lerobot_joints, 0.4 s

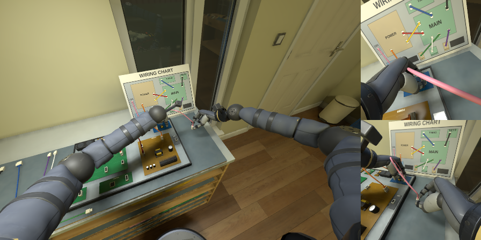R joints 68 48 -89 84 111 -26 12, 598 -134 93, -17 62 -76, 96 27 0, 1, tips 15 36 124, 16 60 126, 6 45 66, -10 42 59, -22 40 54. L joints 55 13 -65 76 19 -72 84, 664 12 70, 12 -25 -96, -93 -36 -2, 0, tips 13 -35 124, 17 -56 125, 7 -45 63, -10 -43 56, -22 -42 51. Torso joints 792. Base. Camera 129 -10 626, 70 -8 -71, -11 -99 0
{"right_j1.pos": 68.1, "right_j2.pos": 48.2, "right_j3.pos": -89.0, "right_j4.pos": 83.9, "right_j5.pos": 111.0, "right_j6.pos": -26.4, "right_j7.pos": 11.5, "right_grip.pos": 1, "right_thumb_x.pos": 15.5, "right_thumb_y.pos": 36.0, "right_thumb_z.pos": 124.4, "right_index_x.pos": 15.5, "right_index_y.pos": 59.9, "right_index_z.pos": 125.8, "right_middle_x.pos": 6.0, "right_middle_y.pos": 44.5, "right_middle_z.pos": 66.1, "right_ring_x.pos": -9.7, "right_ring_y.pos": 42.1, "right_ring_z.pos": 59.4, "right_little_x.pos": -21.6, "right_little_y.pos": 40.3, "right_little_z.pos": 54.1, "left_j1.pos": 55.3, "left_j2.pos": 12.5, "left_j3.pos": -65.1, "left_j4.pos": 75.6, "left_j5.pos": 18.8, "left_j6.pos": -71.9, "left_j7.pos": 84.1, "left_grip.pos": 0, "left_thumb_x.pos": 13.4, "left_thumb_y.pos": -35.1, "left_thumb_z.pos": 123.7, "left_index_x.pos": 16.8, "left_index_y.pos": -56.1, "left_index_z.pos": 125.3, "left_middle_x.pos": 6.6, "left_middle_y.pos": -45.0, "left_middle_z.pos": 62.8, "left_ring_x.pos": -10.3, "left_ring_y.pos": -42.9, "left_ring_z.pos": 55.8, "left_little_x.pos": -22.0, "left_little_y.pos": -41.8, "left_little_z.pos": 51.3, "t1.pos": 792.4, "forward.pos": 0.0, "left.pos": 0.0, "turn_left.pos": 0.0}

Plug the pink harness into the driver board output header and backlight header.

{"right_j1.pos": 68.1, "right_j2.pos": 48.0, "right_j3.pos": -89.0, "right_j4.pos": 83.5, "right_j5.pos": 111.2, "right_j6.pos": -26.6, "right_j7.pos": 11.4, "right_grip.pos": 0, "right_thumb_x.pos": 16.7, "right_thumb_y.pos": 41.9, "right_thumb_z.pos": 123.1, "right_index_x.pos": 16.7, "right_index_y.pos": 53.7, "right_index_z.pos": 123.7, "right_middle_x.pos": 5.9, "right_middle_y.pos": 44.6, "right_middle_z.pos": 66.4, "right_ring_x.pos": -9.7, "right_ring_y.pos": 42.1, "right_ring_z.pos": 59.3, "right_little_x.pos": -21.3, "right_little_y.pos": 40.3, "right_little_z.pos": 54.3, "left_j1.pos": 55.1, "left_j2.pos": 12.1, "left_j3.pos": -64.8, "left_j4.pos": 73.9, "left_j5.pos": 20.1, "left_j6.pos": -71.1, "left_j7.pos": 83.2, "left_grip.pos": 0, "left_thumb_x.pos": 19.4, "left_thumb_y.pos": -71.1, "left_thumb_z.pos": 105.7, "left_index_x.pos": 23.6, "left_index_y.pos": -21.1, "left_index_z.pos": 104.3, "left_middle_x.pos": 6.5, "left_middle_y.pos": -45.1, "left_middle_z.pos": 62.8, "left_ring_x.pos": -10.4, "left_ring_y.pos": -43.0, "left_ring_z.pos": 55.3, "left_little_x.pos": -21.6, "left_little_y.pos": -41.8, "left_little_z.pos": 51.4, "t1.pos": 792.0, "forward.pos": 0.0, "left.pos": 0.0, "turn_left.pos": 0.0}
